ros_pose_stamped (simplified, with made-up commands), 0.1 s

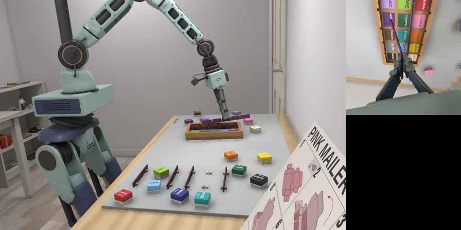R 596 141 91, 23 2 -97, -42 90 -8, 2. Base. Camera 706 -1052 401, -26 93 -24, 97 25 -8
pose: {position: {x: 0.5958, y: 0.1414, z: 0.0913}, orientation: {x: -0.220, y: 0.969, z: -0.014, w: 0.116}}
gripper: {position: 0.0018}
base: {forward: 0.0000, left: 0.0000, turn_left: 0.000}

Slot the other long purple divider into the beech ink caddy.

pose: {position: {x: 0.5566, y: 0.1191, z: 0.0873}, orientation: {x: -0.097, y: 0.990, z: 0.002, w: 0.107}}
gripper: {position: 0.0000}
base: {forward: 0.0000, left: -0.0001, turn_left: 0.000}
